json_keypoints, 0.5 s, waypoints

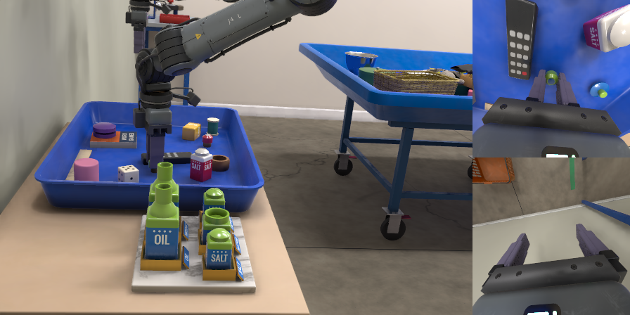R 350 -469 167, 0 0 -100, 0 100 0, 94. L 262 263 34, -1 0 -100, -25 97 0, 25. Base. Camera 220 1375 441, -12 -94 -33, -99 10 8
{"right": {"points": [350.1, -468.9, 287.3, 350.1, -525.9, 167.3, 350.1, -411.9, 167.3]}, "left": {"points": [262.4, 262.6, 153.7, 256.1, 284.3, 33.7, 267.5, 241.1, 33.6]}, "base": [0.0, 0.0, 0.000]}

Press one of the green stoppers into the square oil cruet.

{"right": {"points": [349.9, -469.1, 286.7, 349.9, -526.1, 166.7, 349.9, -412.1, 166.7]}, "left": {"points": [261.4, 262.0, 178.7, 259.2, 272.4, 58.7, 264.4, 253.0, 58.6]}, "base": [0.3, -0.1, 0.000]}
